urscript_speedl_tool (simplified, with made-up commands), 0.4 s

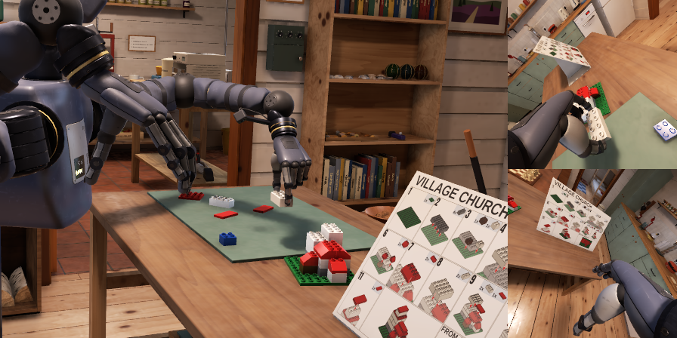R -134 187 851, 0 100 0, 100 0 -2, 96, tips 15 -12 123, 21 106 124, 4 106 125, -13 107 122, -28 104 102. L 86 363 1550, -1 100 0, -32 0 95, 39, tips 15 -9 124, 16 -81 126, 7 -45 63, -10 -43 56, -22 -42 51. Base. Camera 1295, 1 19 98, 100 -5 0

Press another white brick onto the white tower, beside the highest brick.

right: speedl(in_tool([0.000, 0.000, 0.000, 0.00, 0.00, 0.00]), a=5)
right: rq_move(0)
right: set_thumb([0.000, 0.000, 0.000])
right: set_index([0.000, 0.000, 0.000])
right: set_middle([0.000, 0.000, 0.000])
right: set_ring([0.000, 0.000, 0.000])
right: set_little([0.000, 0.000, 0.000])
left: speedl(in_tool([-0.082, -0.205, 0.016, -0.01, -0.01, 0.31]), a=5)
left: rq_move(192)
left: set_thumb([0.000, 0.000, 0.000])
left: set_index([0.000, 0.000, 0.000])
left: set_middle([0.000, 0.000, 0.000])
left: set_ring([0.000, 0.000, 0.000])
left: set_little([0.000, 0.000, 0.000])
set_base([0.000, 0.000, 0.000])
